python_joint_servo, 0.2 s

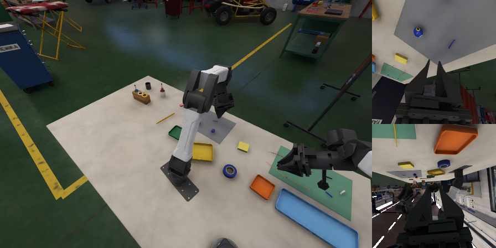R joints 33 27 82 56 36 -76, 362 34 117, -32 76 -56, -90 -43 -8, 22. L joints -20 30 75 74 68 -67, 439 406 81, 14 -35 -93, 75 64 -13, 20. Camera -107 61 647, 46 53 -72, 75 -66 0
right.servo_j([0.581, 0.467, 1.425, 0.980, 0.622, -1.335])
right.gripper.move(0.022)
left.servo_j([-0.340, 0.525, 1.307, 1.288, 1.182, -1.177])
left.gripper.move(0.020)

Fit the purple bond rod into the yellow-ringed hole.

right.servo_j([0.581, 0.465, 1.427, 0.978, 0.622, -1.349])
right.gripper.move(0.012)
left.servo_j([-0.352, 0.530, 1.326, 1.232, 1.237, -1.244])
